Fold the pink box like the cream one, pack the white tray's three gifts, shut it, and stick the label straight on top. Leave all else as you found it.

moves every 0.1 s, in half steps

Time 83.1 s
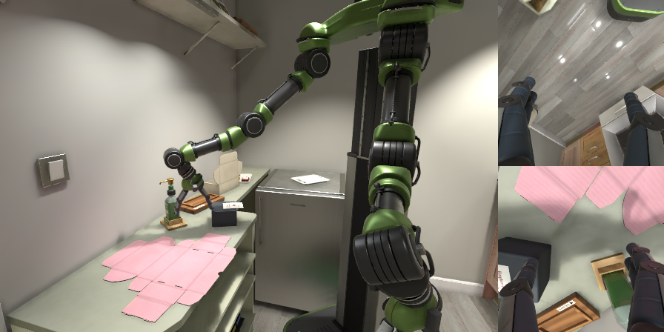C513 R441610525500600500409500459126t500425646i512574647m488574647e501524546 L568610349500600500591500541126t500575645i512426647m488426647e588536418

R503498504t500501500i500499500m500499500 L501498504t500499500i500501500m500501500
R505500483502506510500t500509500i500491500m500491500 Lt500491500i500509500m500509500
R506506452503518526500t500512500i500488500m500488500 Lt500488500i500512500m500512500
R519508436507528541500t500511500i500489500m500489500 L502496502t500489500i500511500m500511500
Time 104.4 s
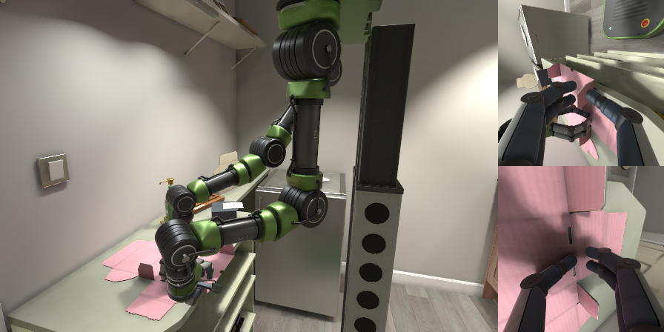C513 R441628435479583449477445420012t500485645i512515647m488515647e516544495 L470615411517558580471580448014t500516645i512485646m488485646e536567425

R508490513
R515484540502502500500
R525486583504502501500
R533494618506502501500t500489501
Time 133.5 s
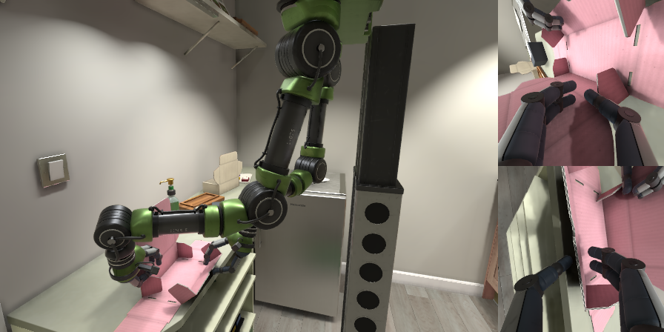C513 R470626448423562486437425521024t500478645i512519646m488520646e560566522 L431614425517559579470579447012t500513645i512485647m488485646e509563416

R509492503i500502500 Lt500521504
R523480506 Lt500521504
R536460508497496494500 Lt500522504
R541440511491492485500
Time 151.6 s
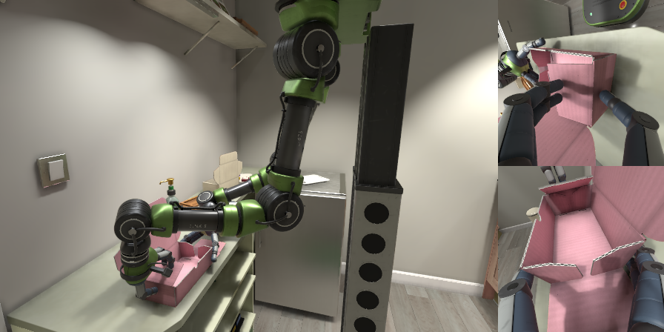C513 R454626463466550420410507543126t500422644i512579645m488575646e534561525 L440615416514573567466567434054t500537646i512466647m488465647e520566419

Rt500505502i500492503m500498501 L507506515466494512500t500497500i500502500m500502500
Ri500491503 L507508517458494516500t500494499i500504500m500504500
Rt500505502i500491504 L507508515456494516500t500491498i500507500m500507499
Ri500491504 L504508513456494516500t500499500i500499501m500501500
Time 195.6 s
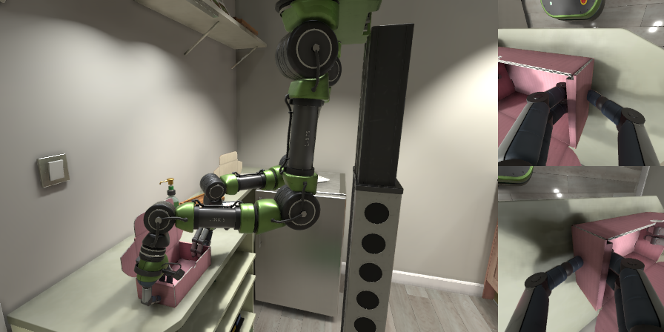C513 R457627466473585454480448417003t500495641i512516645m488515648e545563518 L440627415499592538466535413004t500516643i512494644m488495645e532567424

R502502498510502496500 Lt500486494i500513493m500514493
R499506496521504492500 Lt500496498i500504498m500504498
R499510494531504491500 Lt500501500i500499500m500499500
R501512492535504490500 Lt500502500i500498500m500498500
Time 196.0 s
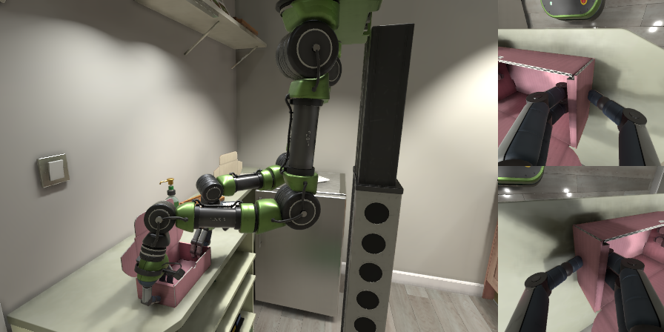C513 R457627466475590465477460411003t500495641i512516645m488515647e541562514 L440627415499592538466535413008t500518644i512493644m488494646e532567424

R501516492537506489500 Lt500502500i500496500m500496500
R499520492536506488500t500515493 L500500502t500503500i500494500m500494500
R499526492538506487500t500517491i500486495m500477490 Lt500507501i500489501m500486500
R499530492536506488500 Lt500509502i500489502m500488501
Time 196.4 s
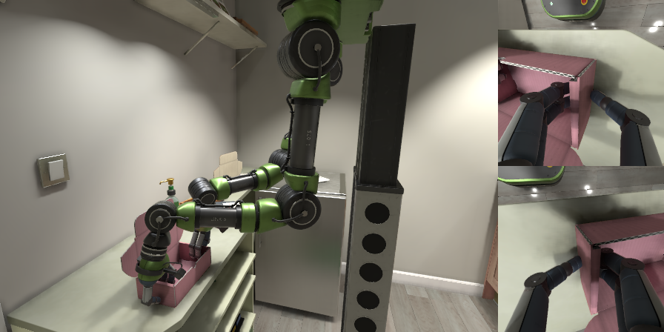C513 R457628465480597485472480406002t500495641i512515644m488514647e533557507 L441626415499592538466536413022t500524644i512485645m488485646e532567424

R501530494527504489500 Lt500508502m500491501
Lt500502501
Lt500496500i500497501m500498500
Lt500494500
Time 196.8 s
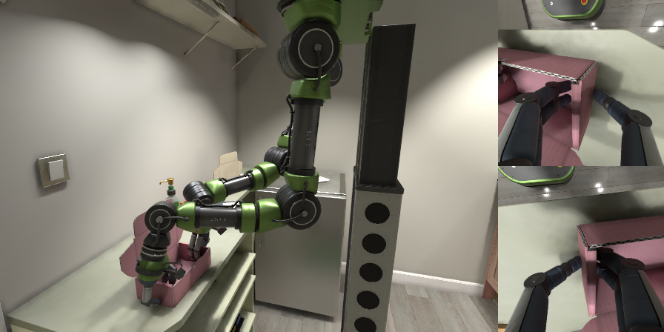C513 R456628465483598493471488405002t500495640i512515644m488514647e529554502 L441627415499592538466536413031t500526646i512479646m488479646e532567424

Lm500499500
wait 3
L496502499
L493502497t500498499
hold
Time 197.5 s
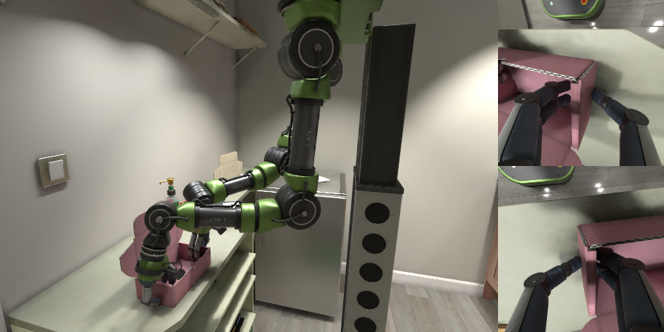C513 R456628465483598493471488405002t500495640i512515644m488514647e529554502 L440627415499592538466536413028t500524646i512478647m488478646e531567424

hold
hold
R500520498500500498500t500513494i500490497m500482493 L495502497498500500500t500505500i500495500m500495500
R497512496498500500500t500504498i500496499m500494498 L493502493496500501500t500513500i500488500m500488500
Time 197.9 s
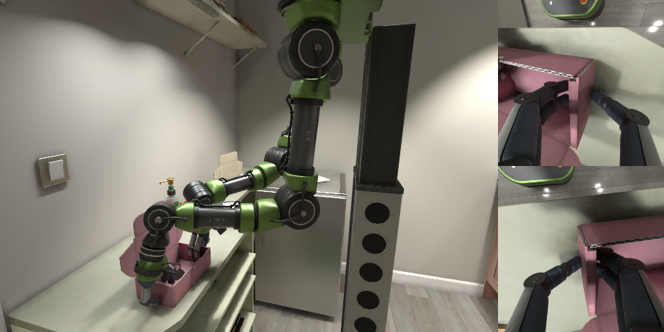C513 R456628465483598492471487405003t500495640i512515644m488514647e529554502 L440627415499593538466535413032t500525645i512476647m488476646e531567424

R495504497496500501500t500499500i500501500m500501500 L490500492494500501500
R493498495494500501500 L490500492494500503500
R496496499t500499500i500502500m500501500 Lt500503500
Rt500498500i500502500m500502500
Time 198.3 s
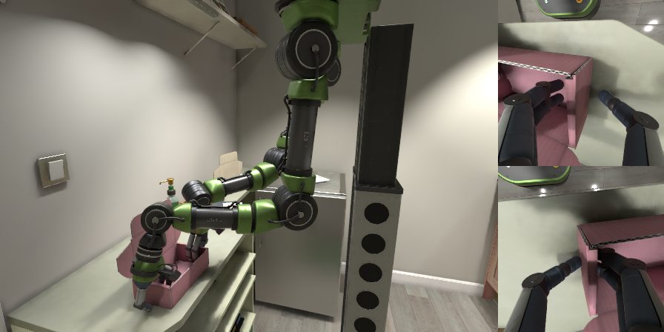C513 R455628464482598489471485406007t500493641i512518644m488517647e529555503 L438627413498594535466532412052t500535645i512466647m488467646e531567423

Rt500488502i500509501m500509500
Rt500473504i500518502m500518499
R504498501t500476504i500517502
Ri500510501m500510499
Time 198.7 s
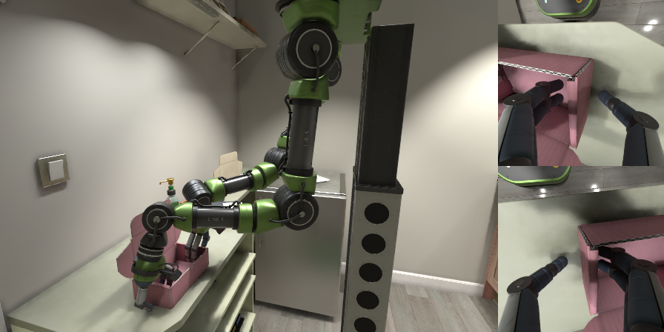C513 R455627464482598489471485406047t500469645i512534646m488533646e530555503 L438627413497594535466532412052t500535645i512466647m488466646e531567424

Ri500502500m500503500
hold
Ri500499500 L502498502
Rt500499500
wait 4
L505498503
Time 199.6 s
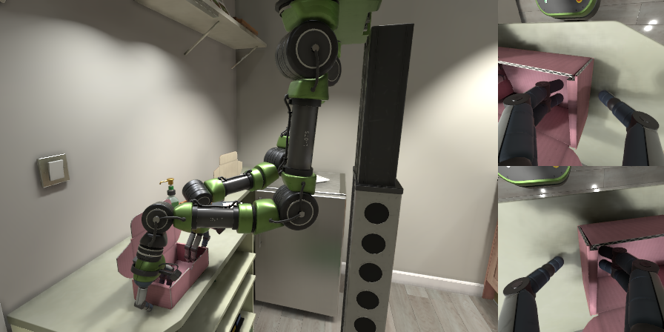C513 R455627464482598490471485406051t500465645i512534646m488534646e530555503 L438627414498594535466532412052t500535645i512466647m488466646e531567424

L507498503
hold
hold
hold
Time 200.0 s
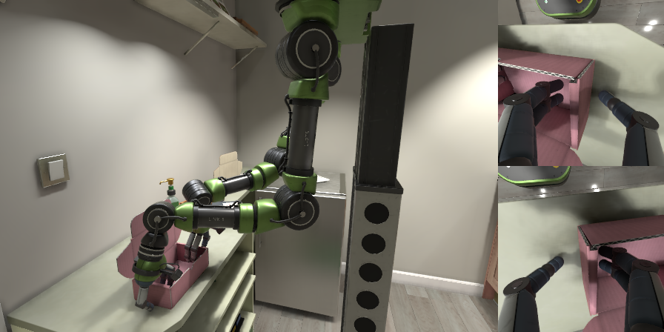C513 R455627464482598490471485406051t500465645i512534646m488534646e530555503 L439627414498594535466532412052t500535645i512466647m488466646e531567424

R502466502 L502466502
R501434504498498502500 L500430502
R496412513488490512500 L498386502497502505500
R493414528478480524500t500497500i500503500m500503500 L497360505496504511500t500504500i500495500m500495500
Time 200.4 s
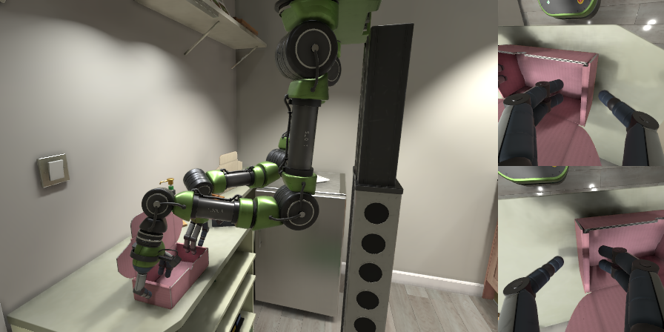C513 R454617465479597485474480405051t500465645i512534646m488534646e532556505 L438615414496594534465531412052t500535645i512466647m488466646e531567424

R486442547464468539500 L492344510497510527500t500507500i500493500m500493500
R482476562454460551500 L484342515497514541500
R481502574447458556500 L475342519497516553500m500496500
R484512582447458554500 L465344520496514558500
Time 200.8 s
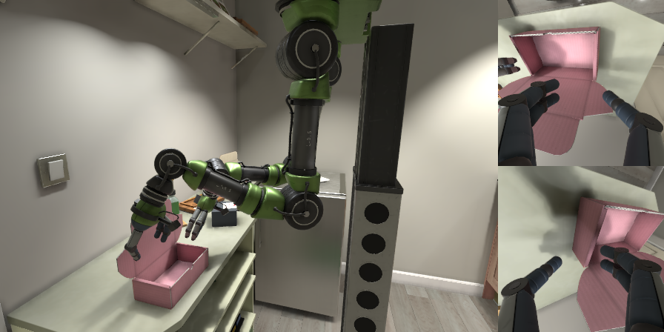C513 R451613474461580455505453412056t500463645i512536646m488536646e548564520 L434588416477591533452519414065t500542645i512460647m488460646e534567424

R484510592446462552500 L457348520494508560500
R486504606446468550500 L451354521494502558500
R492488625451480543500 L452372519495498552500
R499470642457494534500 L460396515497496541500
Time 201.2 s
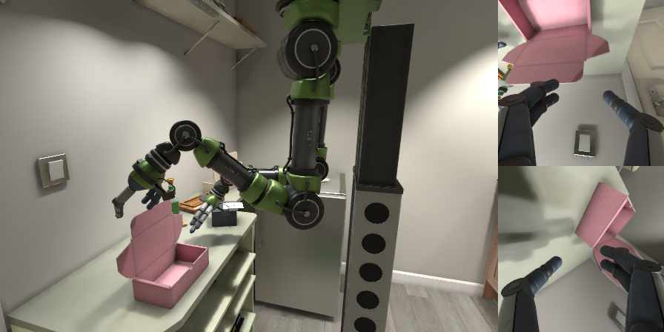C513 R449613489455554429532435431057t500463645i512536646m488537646e564567529 L427566419452582531448502415066t500542645i512460647m488459646e535567424

R510450649469510520500 L475434510501498526500
R519434645481524507500 L489466506
R528420637493538497500 L498488502501500506500
R533412630502550487500
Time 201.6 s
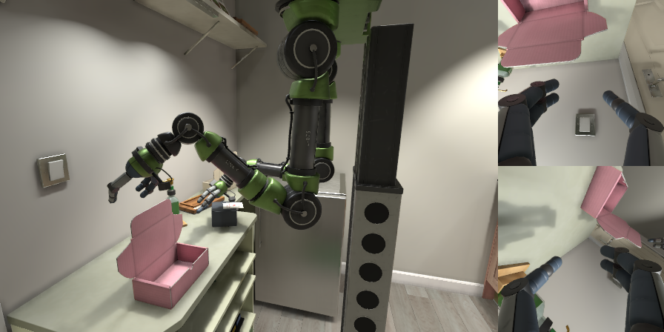C513 R451601517442541430528429436057t500463645i512536646m488537646e572567529 L423558420442576531449496414066t500542645i512460647m488459646e533567424

R536404624509562482500
R537396617515570479500
R538392613519578478500
R536388611521582480500
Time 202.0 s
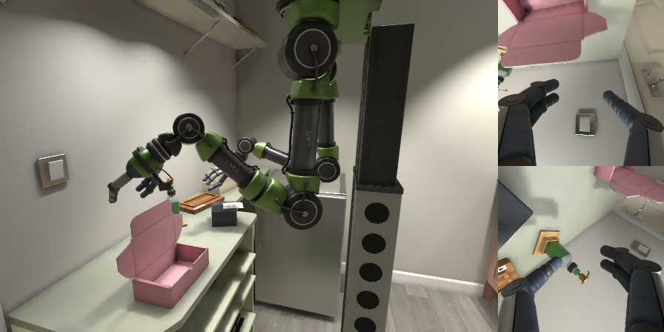C513 R457584537425553461491433426057t500463645i512536646m488537646e578566527 L423558420442576531449496414066t500542645i512460647m488459646e534567424

R534388612522586486500
R530388613521588490500
R527392617514588500500
R523400620506584509500
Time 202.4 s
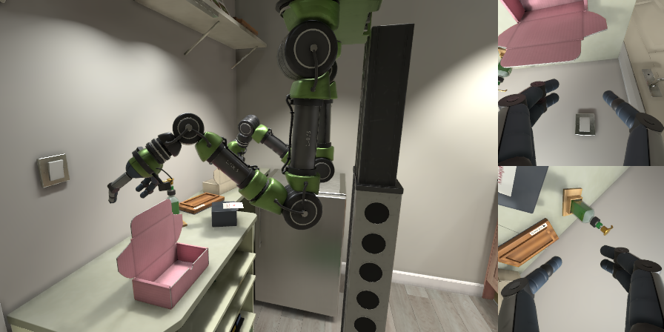C513 R462566558419559505453441434057t500463645i512536646m488537646e572567528 L423558420442576531449496414066t500542645i512460647m488459646e534567424

R518420613495570519500
R513442599488554524500
R507466566489532520500
R504484534494516511500
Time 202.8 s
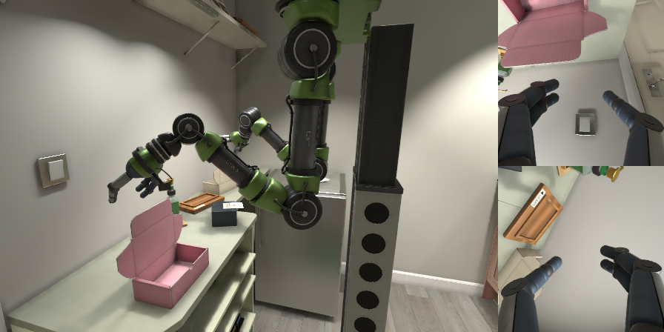C513 R464556573417550526444432453057t500463645i512536646m488537646e567567530 L423558420442576531449496414066t500542645i512460647m488459646e534567424

hold
hold
hold
hold
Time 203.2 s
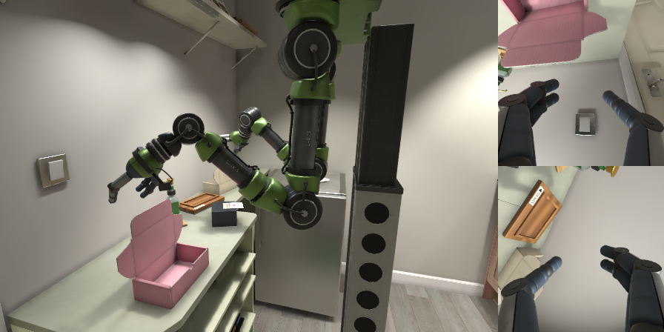C513 R463556574417549527444432454057t500463645i512536646m488537646e566567530 L423558420442576531449496414066t500542645i512460647m488459646e534567424

hold
B500499497
B499496490
B498491478
R505498503 B498485466
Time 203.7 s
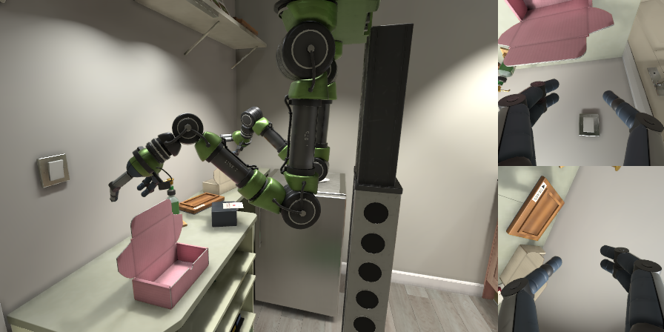C513 R467556578418550530442432455057t500463645i512536646m488537646e569567531 L422558425443576533446496416066t500542645i512460647m488459646e533567427

B497480456
B496477447
B494474438
L504498499 B494471431
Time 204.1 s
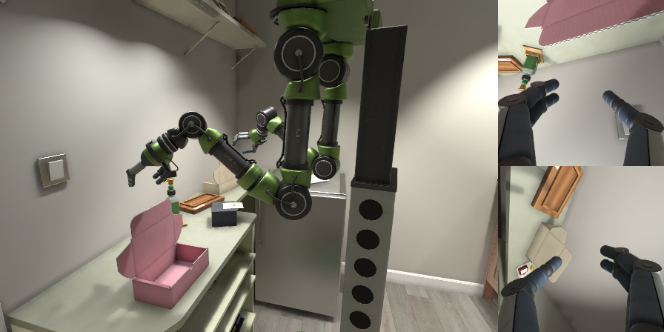C513 R490556602424550542436432465057t500463645i512536646m488537646e583567539 L422558458449576541434496425066t500542645i512460647m488459646e532567441

B493468426
B493467423
B492467421
B493467421
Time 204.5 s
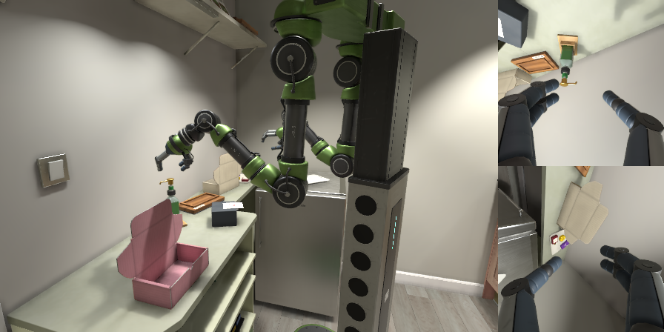C513 R529556628435550558430432480057t500463645i512536646m488537646e606567546 L430558504459576551419496442066t500542645i512460647m488459646e534567463

B493468423
B494469427
B494472433
B495475440
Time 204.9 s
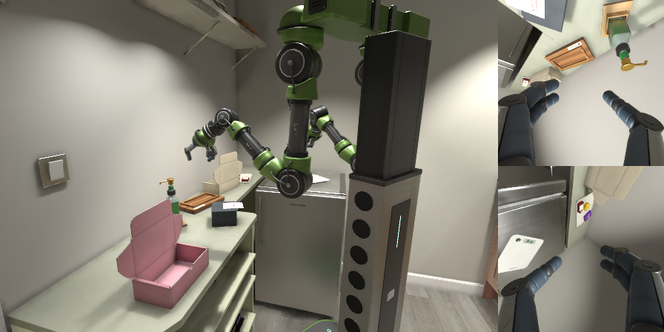C513 R572556645450549571427431496057t500463645i512536646m488537646e629567548 L448558545471576559408496461066t500542645i512460647m488459646e540567482

B495478449
B497482458
B498487469
B499492480
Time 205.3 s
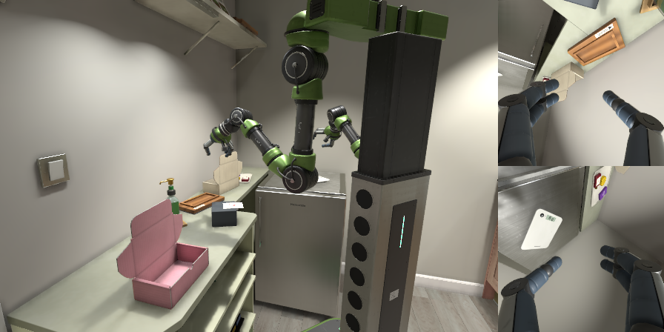C513 R599556650459549577428431506057t500463645i512536646m488537646e642567547 L463557567479576562404495473066t500542645i512460647m488459646e545567493

B500497491
B504500492
B510501482
B518502468
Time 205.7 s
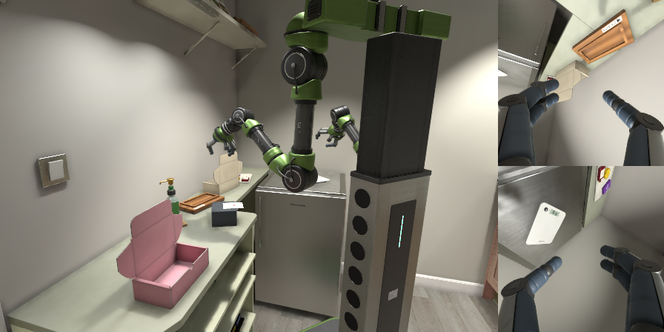C513 R604555651462549578428431508057t500463645i512536646m488537646e644567547 L465558574482575563403496477066t500542645i512460647m488459646e545567497

B526502455
B532502444
B537502435
B540502429
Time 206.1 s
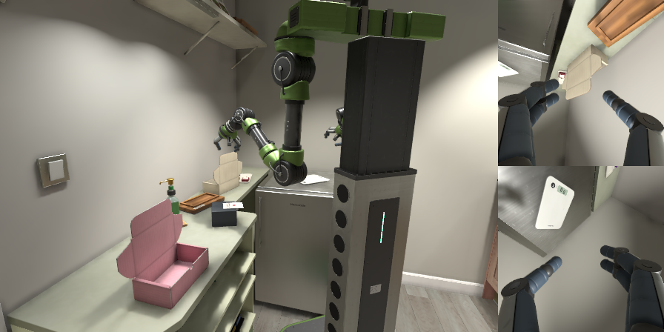C513 R621556661475549583430432520057t500463645i512536646m488537646e644567552 L472558607492576565400496493066t500542645i512460647m488459646e538567518

B541502425
B541502424
B541502426
B539502431
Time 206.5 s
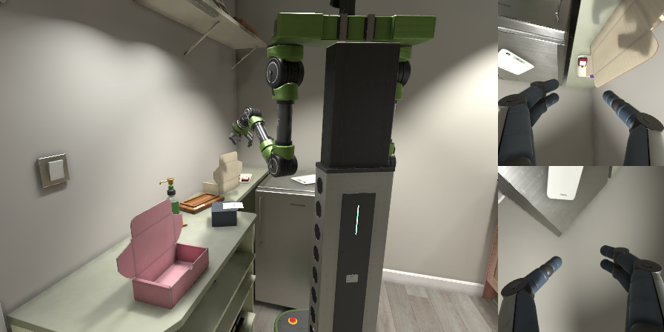C513 R647556669494549587436432535057t500463645i512536646m488537646e645567557 L489558650507576565401496515066t500542645i512460647m488459646e535567548

B534502438
B529502448
B523502459
B516501471
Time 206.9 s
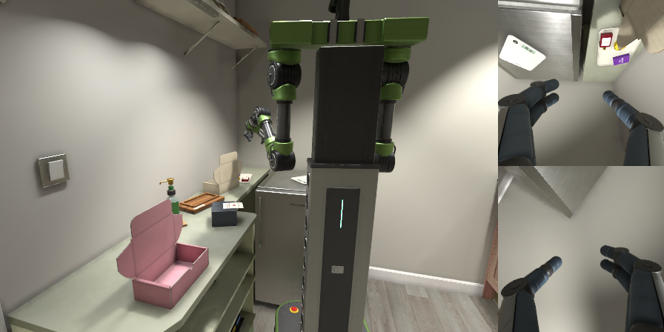C513 R667556672508550586442432545057t500463645i512536646m488537646e647567561 L508558678517576563405496531066t500542645i512460647m488459646e537567570

B508500485
hold
hold
hold
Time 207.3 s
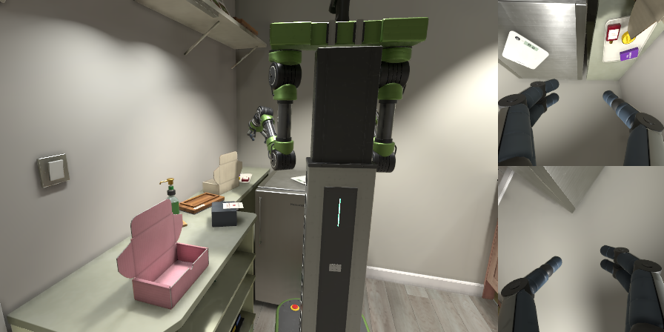C513 R671556671511549586444431546057t500463645i512536646m488537646e647567562 L512558681519576563406496533066t500542645i512460647m488459646e538567573

hold
hold
hold
hold
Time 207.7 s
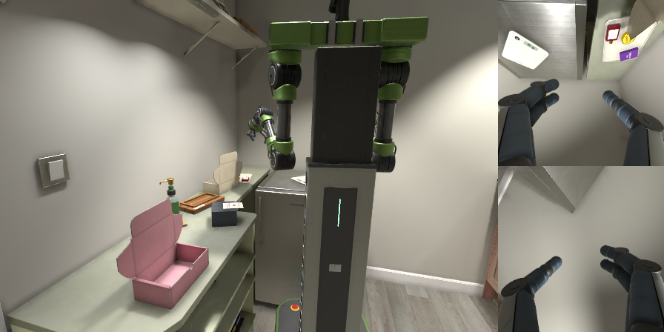C513 R671556672511550586444432546057t500463645i512536646m488537646e647567562 L512558682519576563406496533066t500542645i512460647m488459646e537567573

hold
hold
hold
hold
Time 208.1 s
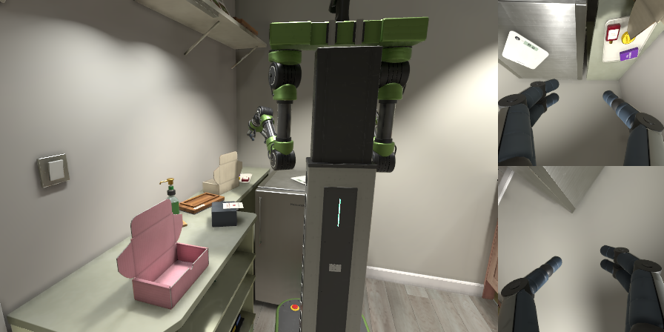C513 R671556671511549586444432546057t500463645i512536646m488537646e647567562 L512558681519576563406496533066t500542645i512460647m488459646e537567573

hold
L500500498
R500508498e500510500 L500508498e500510500
R499522496e500524500 L499522496e500524500
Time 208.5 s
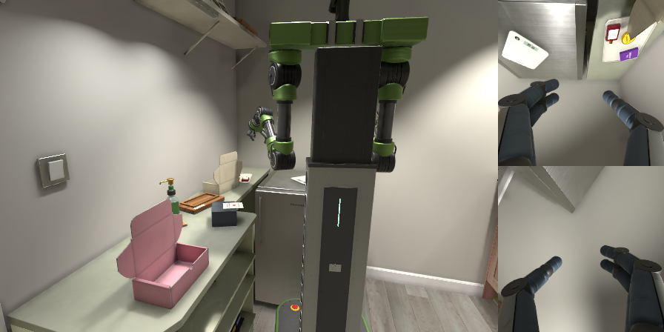C513 R671556672511549586444432546057t500463645i512536646m488537646e647567562 L512558681519576563406496533066t500542645i512460647m488459646e537567573

R499542496e500540498 L501540496e500540500
R502556498e499550494 L502556498e501550496
R502564498e499554494 L502562498e503554493
R502562498e499554494 L500562498e501554496
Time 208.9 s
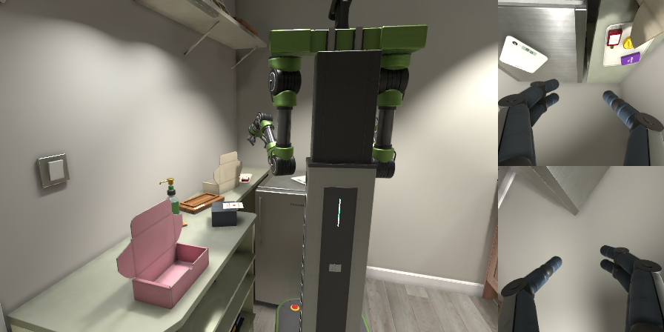C513 R671565671511549586444432546057t500463645i512536646m488537646e647575561 L512567681519576563406496533066t500542645i512460647m488459646e538575572

R500554498e500554498 L500554498e500554498
R500550498e500552500 L500552498e500552500
R500546498e501552504 L500548498e498552502
R500550498e500552502 L500550498e500552502
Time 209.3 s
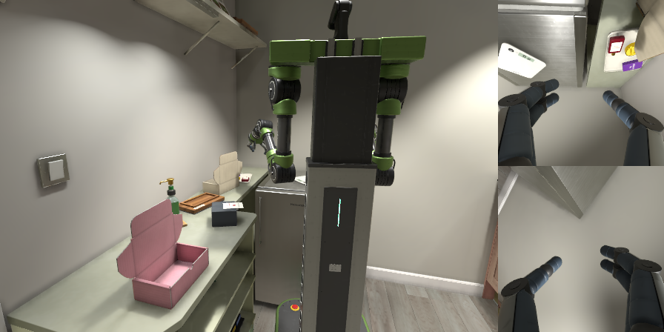C513 R671574671511549586444432546057t500463645i512536646m488537646e647584561 L512576681519576563406496533066t500542645i512460647m488459646e538584572

R500550498e500552502 L500548498e498552502
R500544498e501552506 L500542498e497552507
R500528498e502542510 L500528498e498542511
hold
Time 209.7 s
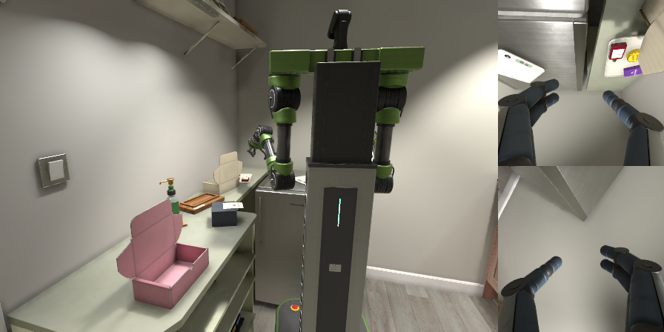C513 R671582671511549586444432546057t500463645i512536646m488537646e647592561 L512584681519576563406496533066t500542645i512460647m488459646e538592573

L502502498
hold
hold
hold
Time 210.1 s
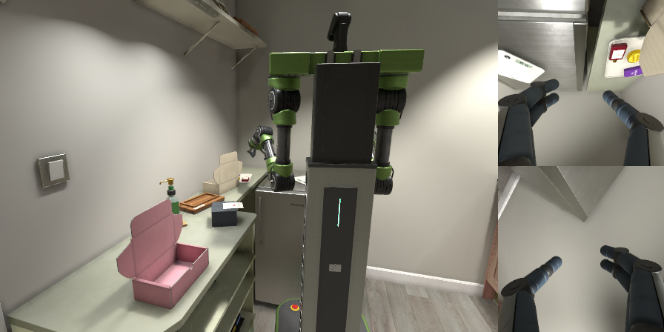C513 R671582671511549586444432546057t500463645i512536646m488537646e647593562 L512584681519576563406496533066t500542645i512460647m488459646e537593573

L500500498
L497504505494500501500t500503500i500497500m500497500
L485524529474502503500
L472546558452502506500
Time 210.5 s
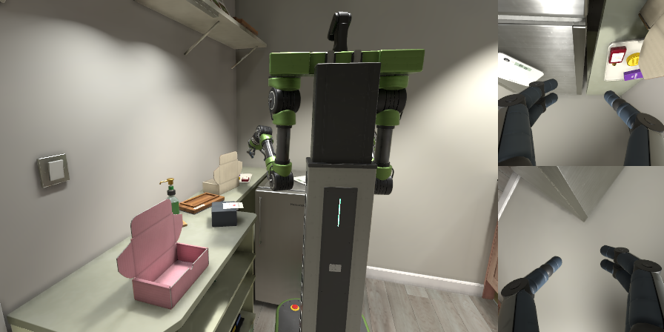C513 R671582671511549586444431546057t500463645i512536646m488537646e647593562 L511587684518580556406497534070t500544645i512457647m488457647e537593576

L451564590431494510500
L436572611421484514500
L426576610425466513500
L424584601437450513500
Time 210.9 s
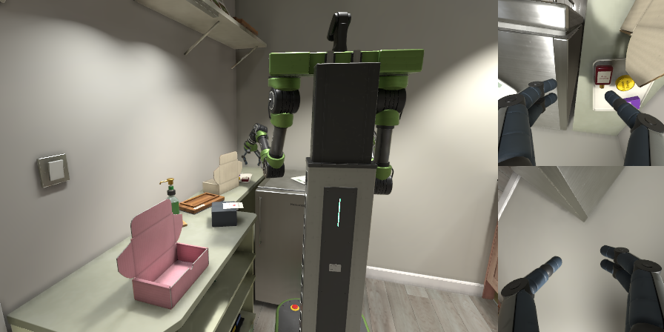C513 R671583672511550586444432546057t500463645i512536646m488537646e647593562 L500600701508598519403504523071t500545645i512457647m488457646e530586608

L428588576453444512500
L436584552467446510500
L454564528481462507500
hold
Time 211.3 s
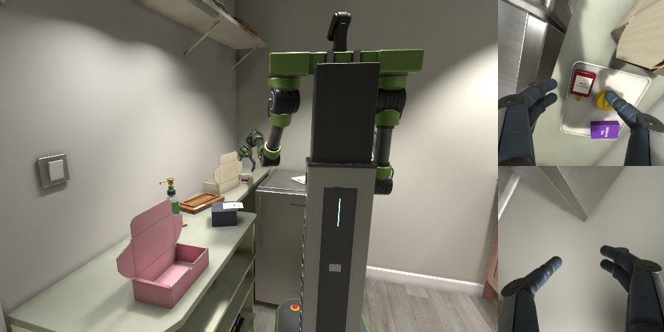C513 R671582671511549586444432546057t500463645i512536646m488537646e647593562 L490613710501600500400501494071t500545645i512457647m488457646e525575627

L490514502498492502500
hold
hold
hold
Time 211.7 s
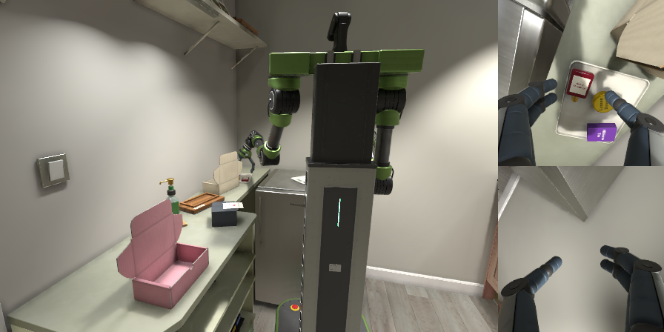C513 R671582671511549586444432546057t500463645i512536646m488537646e647593562 L489614710500600500400500492071t500545645i512457647m488457646e525574629

L500536498500502500500t500498500i500501500m500501500
L500570498t500495500i500504500m500504500
L500582498500504500500t500498500i500502500m500502500
L500566498t500496500i500503500m500503500
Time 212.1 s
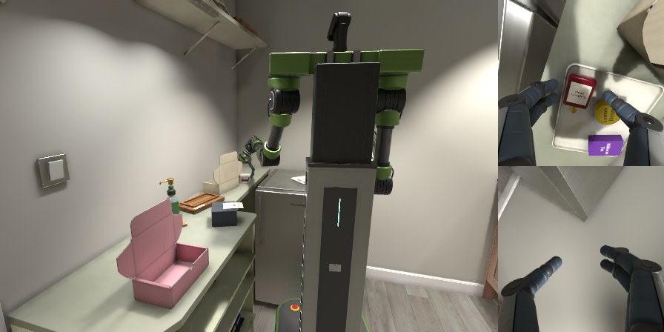C513 R671582671511549586444432546057t500463645i512536646m488537646e647593562 L489625710500600500400500494066t500542645i512459647m488459646e525575628

L500538498t500501500i500499500m500500501
Li500499500m500500501
Li500499500m500499500
L502500498t500495500i500504500m500504499
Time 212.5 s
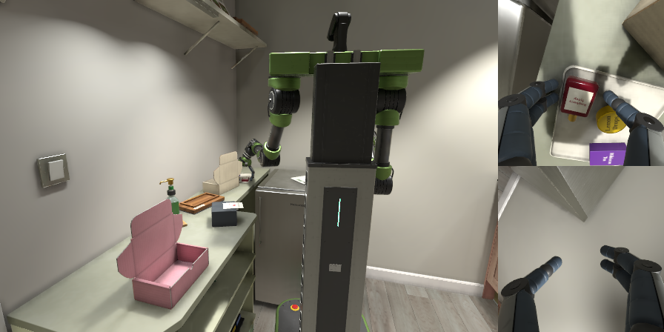C513 R671582671511549586444432546057t500463645i512536646m488537646e647593562 L489628710500600500400500494066t500542645i512459647m488459647e525575627

Lt500488500i500512500m500512499
Lt500488500i500512500m500512500
Lt500488500i500512500m500512500
Lt500488500i500512500m500512500
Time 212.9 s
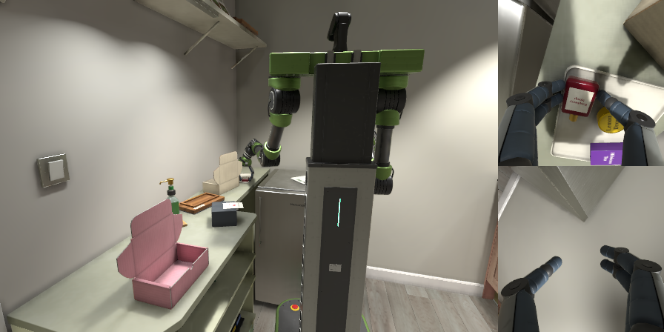C513 R671582671511549586444432546057t500463645i512536646m488537646e647593562 L489628710500600500400500494046t500531646i512470647m488467647e525575627

Lt500499499i500501499m500502499
Lt500496498i500503498m500505498
R500498498 Lt500492497i500506498m500507498
hold
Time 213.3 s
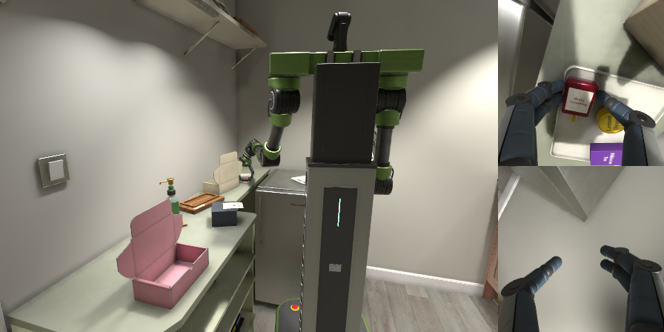C513 R671582671511549586444432546057t500463645i512536646m488537646e647593562 L489628710501600500400501494045t500530645i512469646m488467646e525575627

Li500507499m500508499
hold
hold
L503464495501498504500
L512426490504498510500
